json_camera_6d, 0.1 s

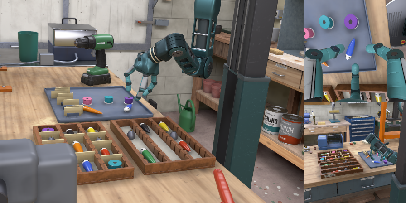R -55 -34 1467, -33 83 44, 84 47 -26, 53, tips 0 -35 153, 30 17 152, -30 17 153. Base. Camera 490, 8 -95 -30
{"arm": {"position": [-0.055, -0.034, 1.467], "rotation": [0.421, -0.290, 0.859, 0.845, 0.471, -0.255], "gripper": 0.053, "thumb": [0.000, -0.035, 0.153], "index": [0.030, 0.017, 0.152], "middle": [-0.030, 0.017, 0.153]}, "base": [0.000, 0.000, 0.000]}

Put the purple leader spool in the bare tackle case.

{"arm": {"position": [-0.081, -0.051, 1.513], "rotation": [0.558, -0.231, 0.797, 0.747, 0.559, -0.361], "gripper": 0.054, "thumb": [0.000, -0.035, 0.152], "index": [0.031, 0.018, 0.152], "middle": [-0.031, 0.018, 0.152]}, "base": [0.000, 0.000, 0.000]}
